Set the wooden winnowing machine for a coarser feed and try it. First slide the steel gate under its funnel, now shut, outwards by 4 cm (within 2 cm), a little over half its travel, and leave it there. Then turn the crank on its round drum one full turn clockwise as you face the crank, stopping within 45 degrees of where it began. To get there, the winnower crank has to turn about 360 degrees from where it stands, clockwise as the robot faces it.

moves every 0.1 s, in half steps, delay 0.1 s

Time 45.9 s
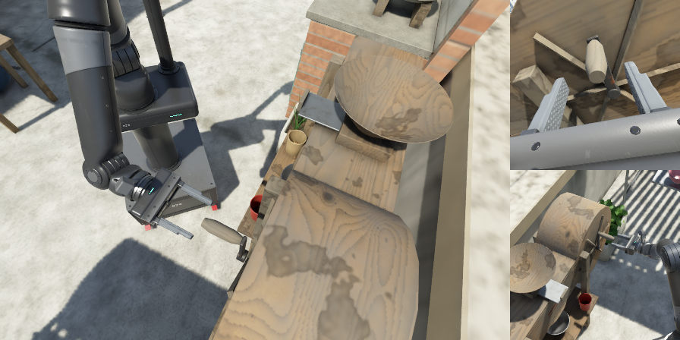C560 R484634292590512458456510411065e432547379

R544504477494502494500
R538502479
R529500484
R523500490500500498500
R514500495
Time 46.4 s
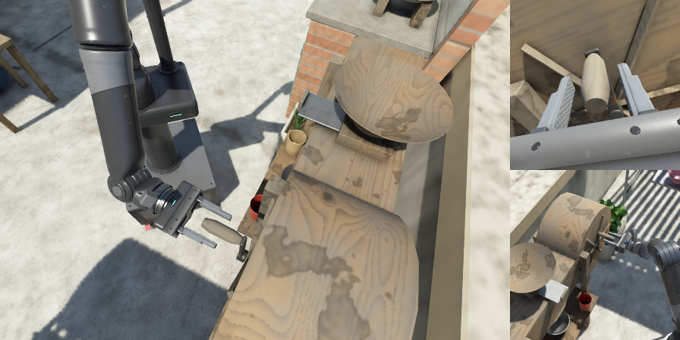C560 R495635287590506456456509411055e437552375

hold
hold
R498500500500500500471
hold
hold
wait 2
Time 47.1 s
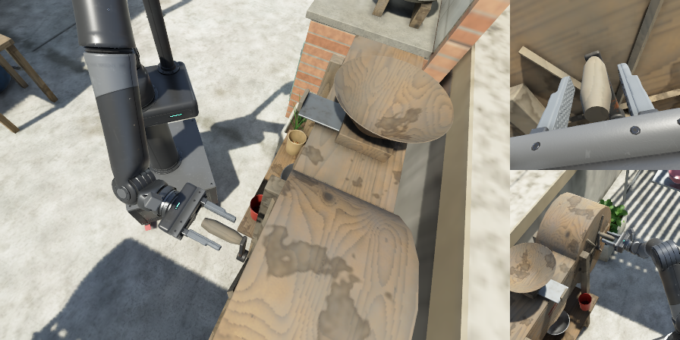C560 R496635286590505456456509411052e438553374

hold
hold
hold
hold
R500500500500500500495
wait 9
R493502487508500495500
R486502473521500488500
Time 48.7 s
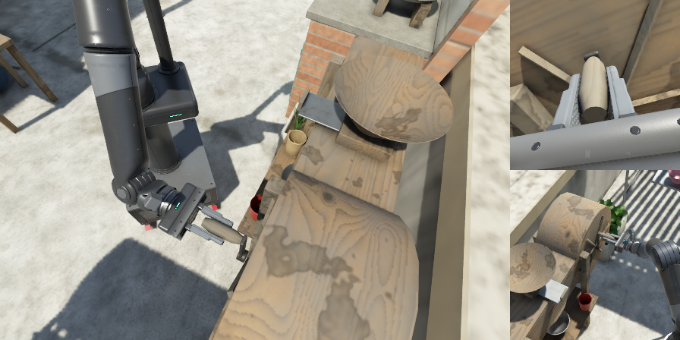C560 R496635286590505456456509411030e438553374

R477506456532502480500
R472512446540502477500
R467524435550502472500
R464536429559502469500
R463550431563502465500
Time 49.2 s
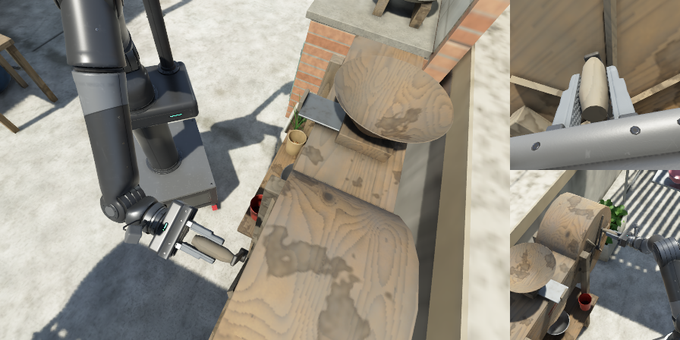C560 R491637276590503457460543419030e435558365

R465560435565502463500
R468572443565504463500
R472578454565504465500
R479584466567504465500e483564442
R484590475567504465500
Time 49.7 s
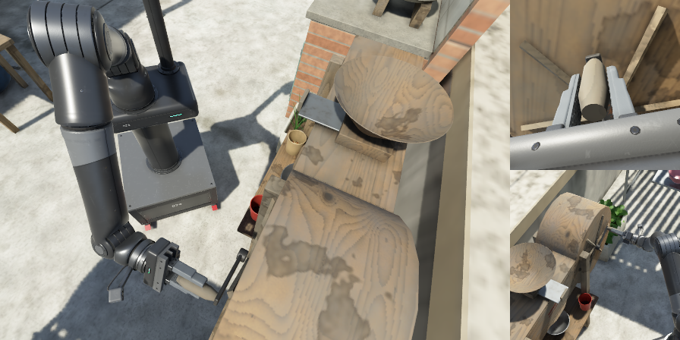C560 R484653260590500456480589459030e429573348

R489594487567504465500
R496594500567506467500
R503592512567506467500
R508590525567504467500
R515586537567504467500
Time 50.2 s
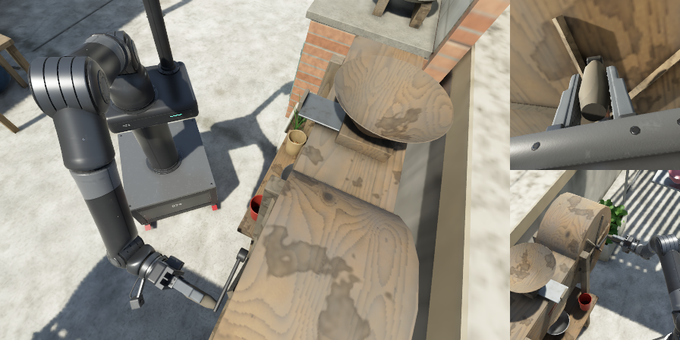C560 R483676258588501452508598516030e424588336

R520578546569504469500
R526570556569504469500
R531560567569504469500e497522490
R536550575567504471500
R540536579567502471500
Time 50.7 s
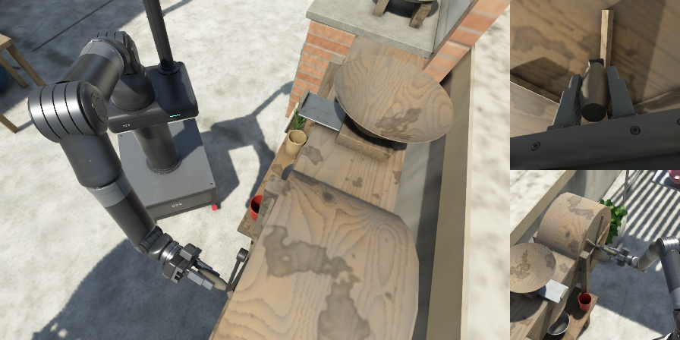C560 R489695271587506451534566567030e421597332

R541522584567500471500
R543508586567500471500
R545492586567500471500
R543478586567500471500
R544464582565498469500
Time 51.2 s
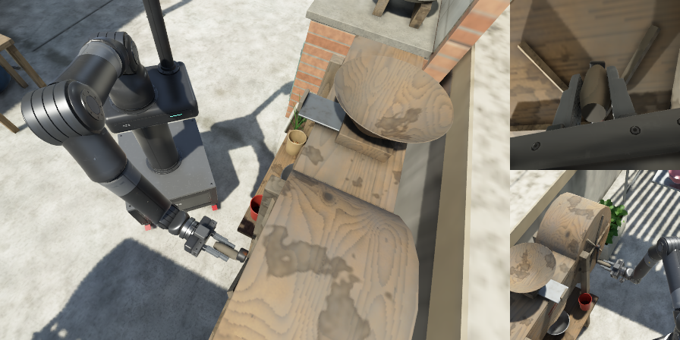C560 R499700292588512455545506589030e418596331

R540452575565498469500
R537438567565498469500
R533428561565498469505
R528418548565498469500
R523410538565498469500
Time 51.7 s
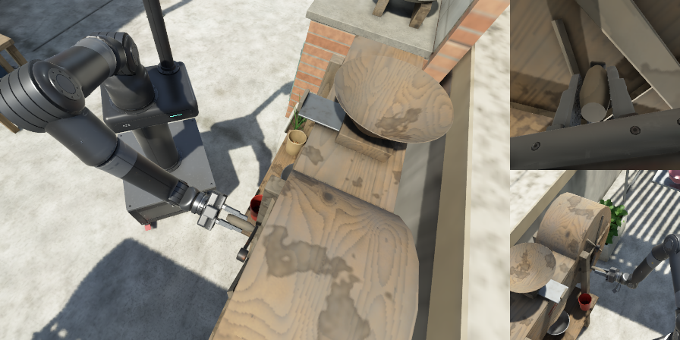C560 R508688310592512463537444574030e411588334

R516402525563498467500
R509400513563498467500
R502400498565500467500
R495400486565500467500
R488404473565500465500
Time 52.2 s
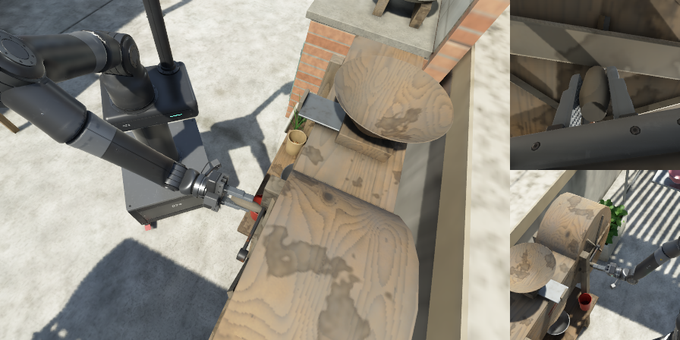C560 R511665316595506469515405528030e396578339

R483408461565502465500
R476416448565502467500
R471424439563504469500
R467438433559504471500
R465450433554504472500
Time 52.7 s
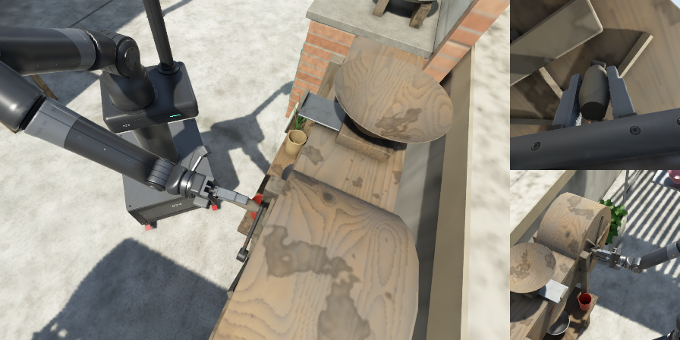C560 R507643307595496468486405470030e378577343

R467464435548504476500
R467474439544504479500
R470484443537504483500
R472490450533504487500
R477496458527504490500
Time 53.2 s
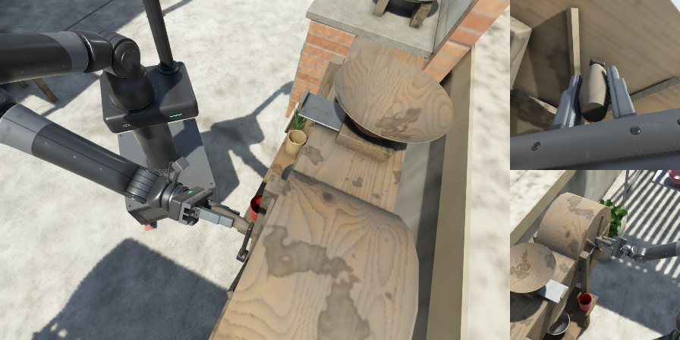C560 R500635293593492463468431435030e365584343

R481498466521504492500
R486500479
hold
hold
hold
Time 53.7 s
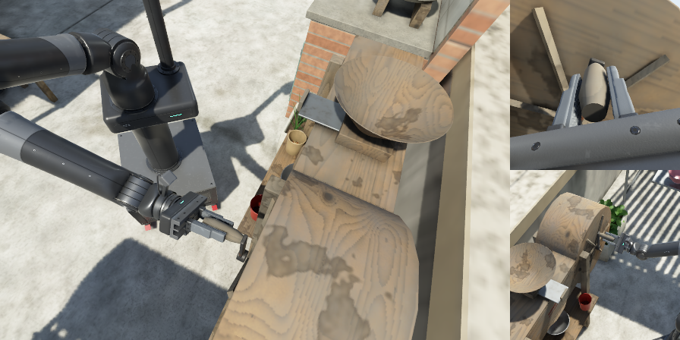C560 R497634287592492461463445425030e361588342

R500500500500500500500
hold
hold
hold
R500500500500500500511
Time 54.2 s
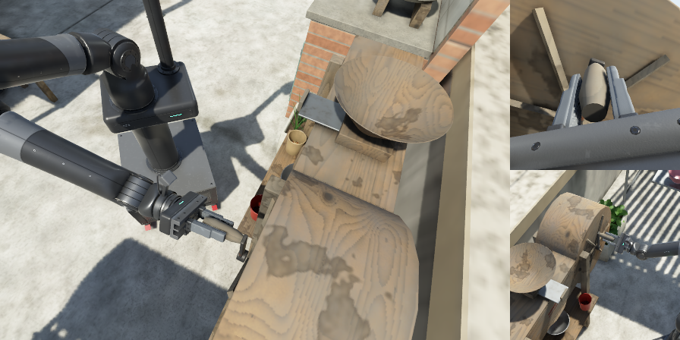C560 R497634287592492461463445425030e361588342

hold
hold
hold
hold
hold
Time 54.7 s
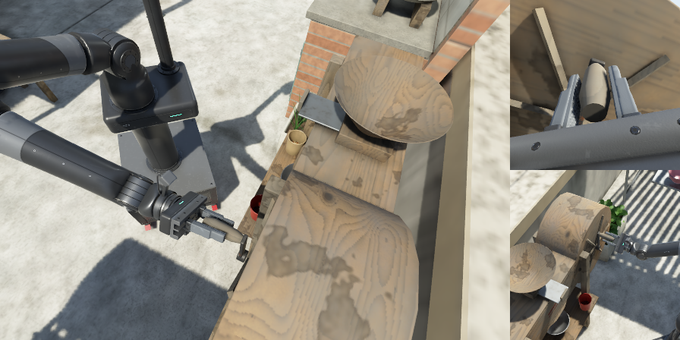C560 R497634287592492461463445425038e361588342

R498500498500500500540
R480502504500502502540
R455504512498502502540
R428506524498502502532
R413510533
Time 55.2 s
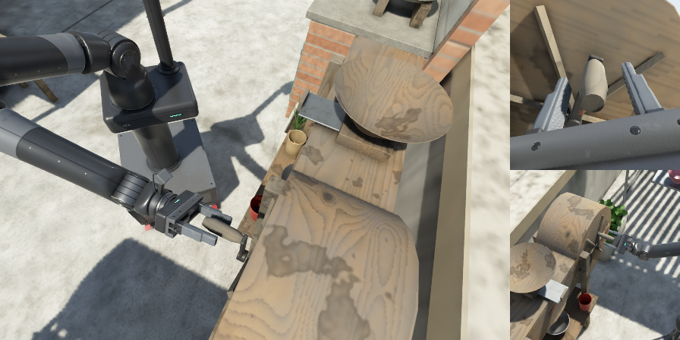C560 R493634288591492460463444426067e358587344

R413510537502502500500
R419508536502504500500
R433506529
R444506524500502502500
R467504513500502502500
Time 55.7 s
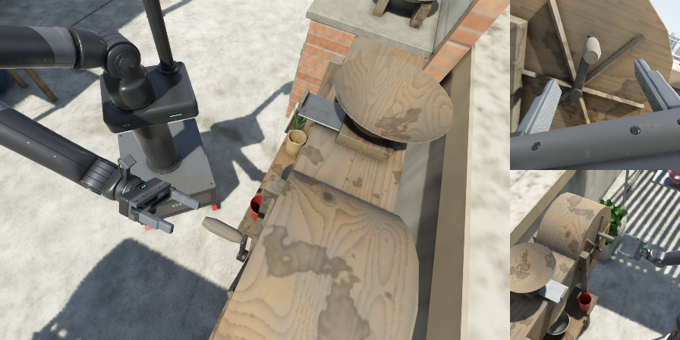C560 R472636296590493458461445426090e343584357

R485500507
hold
R500500500
hold
hold
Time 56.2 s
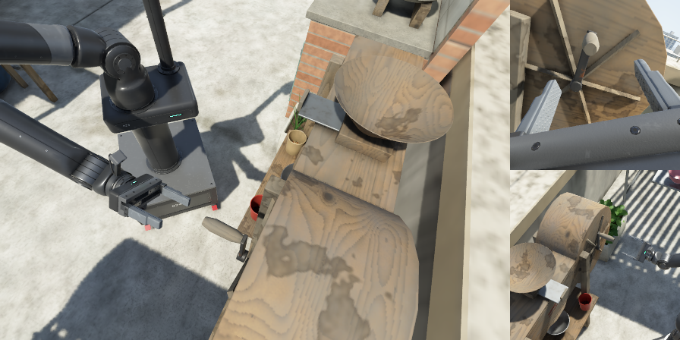C560 R468637298590494457461444427090e340582360

hold
hold
hold
hold
hold
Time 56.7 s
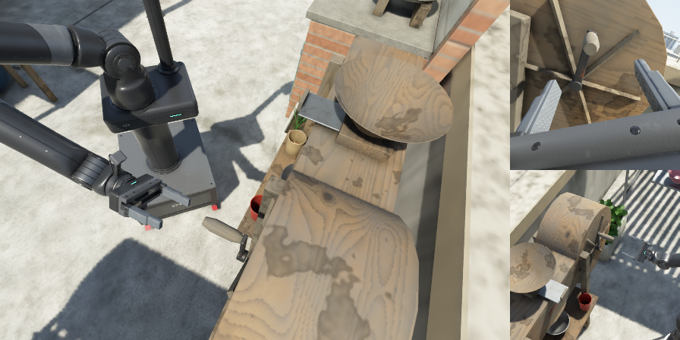C560 R468637298590494457461444427090e340583360

done
